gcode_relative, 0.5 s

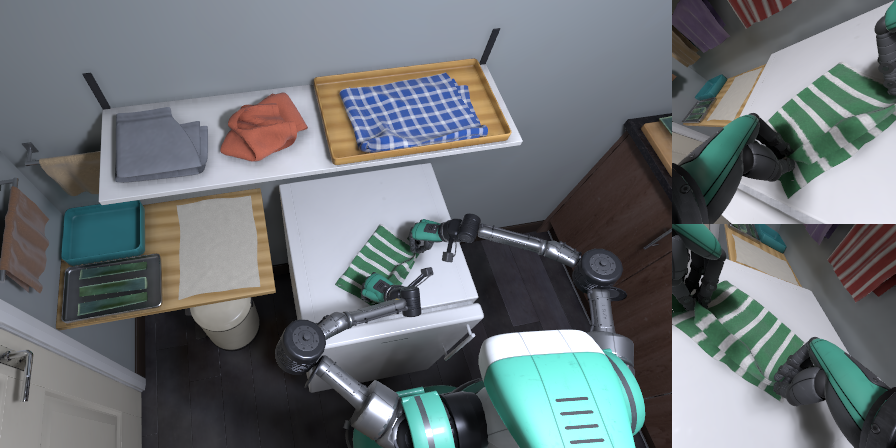R 568 14 40, -5 7 -100, 63 78 2, 0, tips 15 37 125, 21 51 126, 4 48 126, -13 47 122, -28 49 110. L 454 165 36, 6 -6 -100, -80 -60 -1, 0, tips 15 -36 126, 22 -49 125, 5 -50 126, -13 -47 121, -27 -49 109. Base. Camera 19 432 1360, 45 -13 -88, -19 -98 4

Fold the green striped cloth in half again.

T1 G91 G1 X-2.6 Y-1.9 Z-11.9
T2 G91 G1 X-2.5 Y-2.1 Z-9.4
